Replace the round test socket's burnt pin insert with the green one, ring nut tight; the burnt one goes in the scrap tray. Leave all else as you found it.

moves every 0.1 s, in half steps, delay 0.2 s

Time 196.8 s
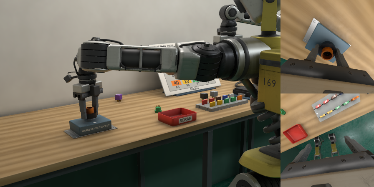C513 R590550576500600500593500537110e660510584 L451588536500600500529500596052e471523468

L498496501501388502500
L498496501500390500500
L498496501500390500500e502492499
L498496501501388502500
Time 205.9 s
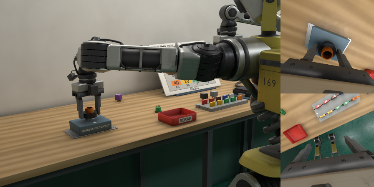C513 R590550576500600500593500537110e660510584 L451587537500600500587500549063e471523468

L500500500500610500500
L501500502500610500500
L500502500498610501500
L500502500498612501500
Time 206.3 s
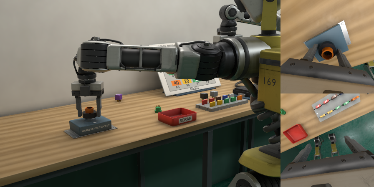C513 R590550576500600500593500537110e660510584 L451587536500600500595500468063e471523467

L500500500500612500500e502494499
L500500500500610500500
L500498500500610500500
L500500500500586500500
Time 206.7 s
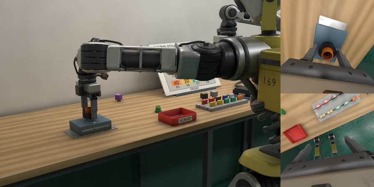C513 R590550576500600500593500537110e660510584 L451587536500600500540500409063e471523468

L500502500500542500500
hold
L500500500
hold
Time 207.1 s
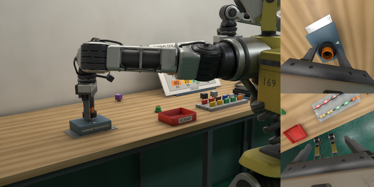C513 R590550576500600500593500537110e660510584 L451587536500600500492500400063e471524468

L500500500500500500460
L500500500500500500460
L500500500500500500460
L500500500500500500490
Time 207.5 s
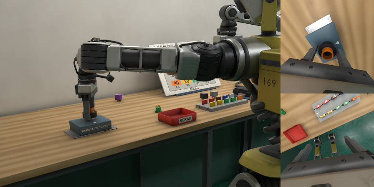C513 R590550576500600500593500537110e660510584 L451587536500600500492500400053e471524468

L500500500502474499490
L500500500502430499490
L500498500500400500500e500498500
L500498500500392500500
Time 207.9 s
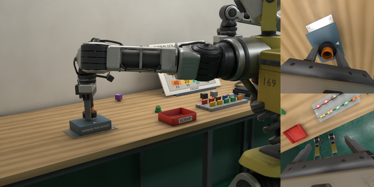C513 R590550576500600500593500537110e660510584 L451587536500600500526500403053e471524467

L500498500501390502500
L500498500501388502500e500496500
L500498500500388500500
L500498500501390502500
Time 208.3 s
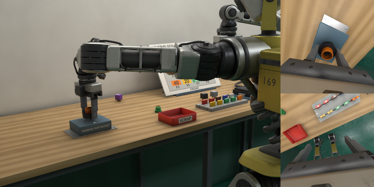C513 R590550576500600500593500537110e660510584 L451587536500600500589500454053e471524468

L500498500501390502500
L500498500501390502500e502492499
L500498500501390502500
L500496500500388500500
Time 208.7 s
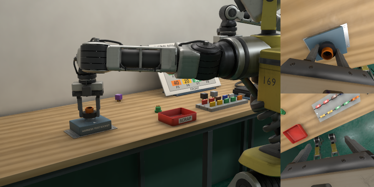C513 R590550576500600500593500537110e660510584 L451587536500600500597500524053e471523468

L500496500500388500500
L500496500501390502500
L500496500500390500500
L500496500500388500500e501492502
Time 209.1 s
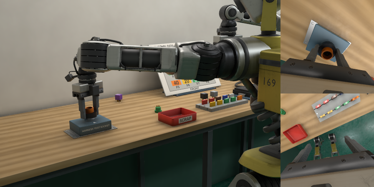C513 R590550576500600500593500537110e660510584 L451587536500600500548500588053e471523467

L500496500500388500500
L500496500500390500500
R500500500 L500496500500390500500
L500496500500388500500
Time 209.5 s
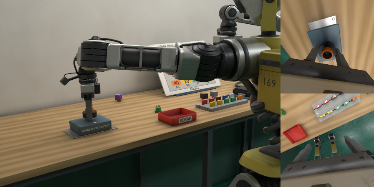C513 R590550576500600500593500537110e660510584 L451587536500600500458500591053e471523467

L500494500500388500500e500496500
L500494500500390500500
L500494500500414500500
L500496500500458500500
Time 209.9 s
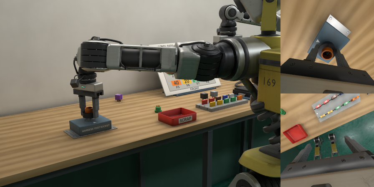C513 R590550576500600500593500537110e660510584 L451587536500600500408500540053e471523468

hold
hold
hold
L500500500500500500510
L500500500500500500508
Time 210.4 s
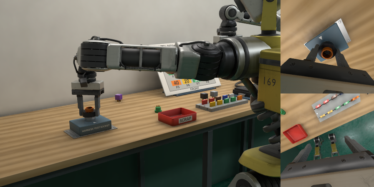C513 R590550576500600500593500537110e660510584 L451586536500600500402500522053e471523468

hold
hold
L500494500
L500482500
L502474499
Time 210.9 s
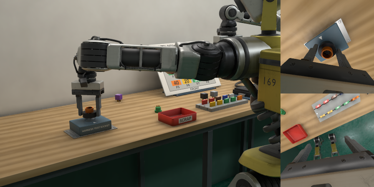C513 R590550576500600500593500537110e660510584 L451586536500600500402500522061e471523468

L502474499
L500482500
hold
L500498500
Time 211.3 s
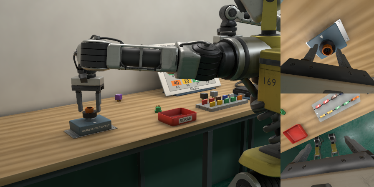C513 R590550576500600500593500537110e660510584 L451581536500600500402500522061e471522467

hold
hold
L500500500500500500460
L500500500500500500460
L500500500500500500460
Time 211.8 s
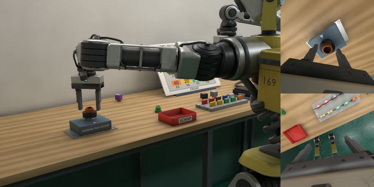C513 R590550576500600500593500537110e660510584 L451581536500600500402500522055e471522467

L500500500500500500470
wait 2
L500496500
L500488500
L500482500
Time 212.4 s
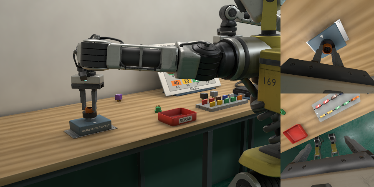C513 R590550576500600500593500537110e660510584 L451581536500600500402500522030e471522467

L500482500
L499472498500504500500
L501456497500512500500e502486499
L514454485500536500500e503488483
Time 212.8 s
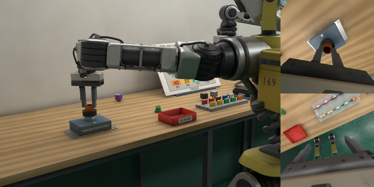C513 R590550576500600500593500537110e660510584 L451577536500600500403500522030e471521467

L535468466500572500500
L548488453500594500500
L552506448498602501500
L551522451497604499500
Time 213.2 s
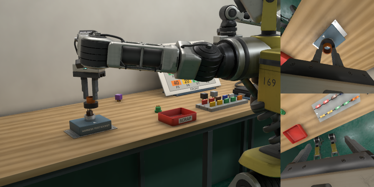C513 R590550576500600500593500537110e660510584 L458569530500600501424499565030e472522459

L545538455499604498500
L534552465499602498500
L525562476500602500500
L515568487500580500500
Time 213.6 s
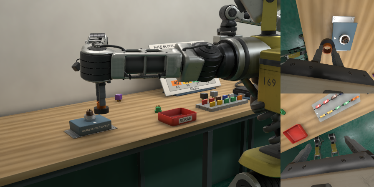C513 R590550576500600500593500537110e660510584 L467575521500600500482500598030e474529449

L506572494500540500500
L500562500
L498542501
L500526500
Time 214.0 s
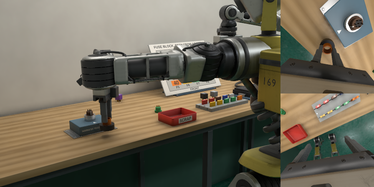C513 R590550576500600500593500537110e660510584 L469590519500600500528500596030e475531447

L500522500500500500500
L500516500
hold
hold
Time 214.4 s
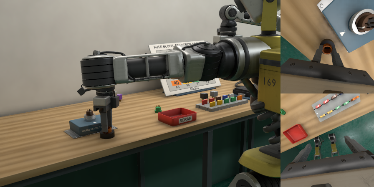C513 R590550576500600500593500537110e660510584 L469596519500600500528500596030e474530448

L500502500500500500516
hold
hold
hold
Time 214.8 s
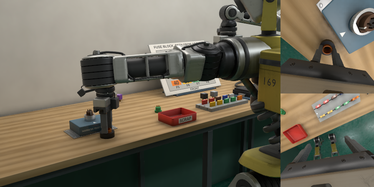C513 R590550576500600500593500537110e660510584 L469596519500600500528500596046e474531448

L500488500500504500500
L500468500500512500500
L494444506500534500500
L482426517500564500500
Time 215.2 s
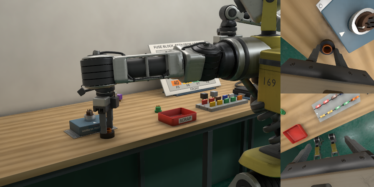C513 R590550576500600500593500537110e660510584 L469593519500600500532500595046e474530447

L465426534500584500500
Re500500500 L448438552498590501500e484462559
L438462561498592501500
L434488564500592500500
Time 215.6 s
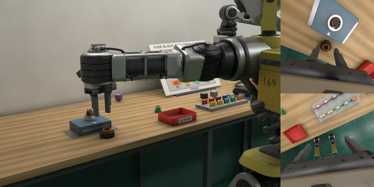C513 R590550576500600500593500537110e660510584 L462579526500600500578500563046e472526454

L450516548500578500500
L473532528501552502500
L490538510501528502500
L497534502500512500500
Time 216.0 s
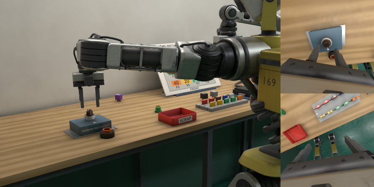C513 R590550576500600500593500537110e660510584 L452580536500600500599500512046e471521467

L500524500
hold
hold
hold
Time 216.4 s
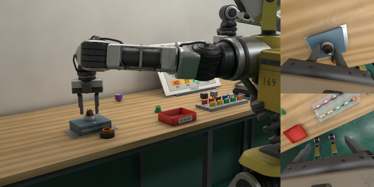C513 R590550576500600500593500537110e660510584 L451585536500600500600500507046e471522467

L500500500500500500460
L500500500500500500460
L500500500500500500460
hold
L500496500
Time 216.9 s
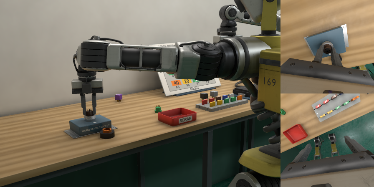C513 R590550576500600500593500537110e660510584 L451585536500600500600500507022e471522467

L500490500
L500482500
L500474500
L500466500
L501460502
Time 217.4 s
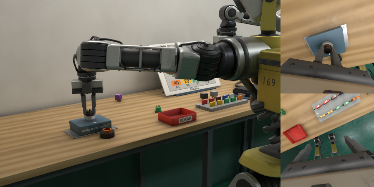C513 R590550576500600500593500537110e660510584 L451584536501600500600499507022e471523467

L506466501501496502500e502486499
L514474503498492501500
L538476510500486500500
L574486520500478500500
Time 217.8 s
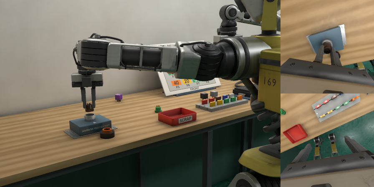C513 R590550576500600500593500537110e660510584 L452578536500600501600500509022e471520467

L597494526499472498500
L606498528499470498500
L608502528500470500500e501484530
L608504528502470499500e504476538
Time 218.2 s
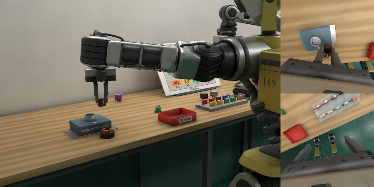C513 R590550576500600500593500537110e660510584 L469575541500600500597500526022e471519470

L608504528501470497500
L607506529501470497500
L607508529500470500500
L607512529500470500500
